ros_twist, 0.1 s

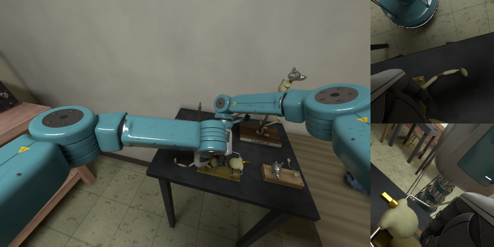R 458 -190 912, -5 -3 -100, -94 33 3, 0, tips 14 46 124, 21 54 126, 4 53 125. L 495 -79 970, 90 7 -43, 41 16 90, 20, tips 15 -22 124, 15 -71 125, 6 -43 74. Base. Head -6 40. Camera 150 -8 1378, 76 -8 -64, -10 -99 0

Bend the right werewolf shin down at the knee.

right_twist: {linear: {x: 0.000, y: 0.000, z: 0.000}, angular: {x: 0.00, y: 0.00, z: 0.00}}
right_gripper: {position: 0.000}
right_thumb: {thumb_x: 0.000, thumb_y: 0.000, thumb_z: 0.000}
right_index: {index_x: 0.000, index_y: 0.000, index_z: 0.000}
right_middle: {middle_x: 0.000, middle_y: 0.000, middle_z: 0.000}
left_twist: {linear: {x: -0.001, y: -0.003, z: -0.001}, angular: {x: 0.00, y: 0.00, z: 0.00}}
left_gripper: {position: 0.020}
left_thumb: {thumb_x: 0.000, thumb_y: 0.000, thumb_z: 0.000}
left_index: {index_x: 0.000, index_y: 0.000, index_z: 0.000}
left_middle: {middle_x: 0.000, middle_y: 0.000, middle_z: 0.000}
cmd_vel: {linear: {x: 0.000, y: 0.000}, angular: {z: 0.00}}
head: {pan: 0.00, tilt: 0.00}
